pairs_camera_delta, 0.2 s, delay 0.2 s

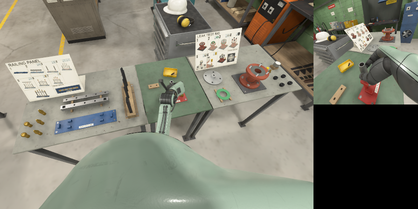R 102 -129 952, -26 -19 95, 92 -34 19, 8, tips 22 38 149, 21 75 150, 8 54 76, -13 51 67. Base. Camera 1791, 0 -52 -86

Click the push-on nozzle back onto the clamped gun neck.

position x=-1 y=+8 z=+11 rotation rx=-0.6 ry=-0.1 rz=+0.1 grip=-8 thumb thumb_x=+4 thumb_y=+41 thumb_z=-19 index index_x=+7 index_y=-39 index_z=-19 middle middle_x=+0 middle_y=+0 middle_z=+0 ring ring_x=+0 ring_y=+0 ring_z=+0 | base forward=+0 left=+0 turn_left=+0.0
